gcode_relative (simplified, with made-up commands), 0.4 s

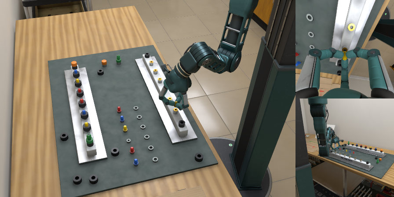R 333 210 955, 0 0 -100, -100 2 0, 8, tips 0 -12 136, 10 6 136, -11 6 136. Base. Camera 468 1140 1804, -2 -75 -66, -100 3 0

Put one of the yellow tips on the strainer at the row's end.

G91 G1 X-0.1 Y0.3 Z-15.9 A0.0 B0.0 C0.0 S0.0
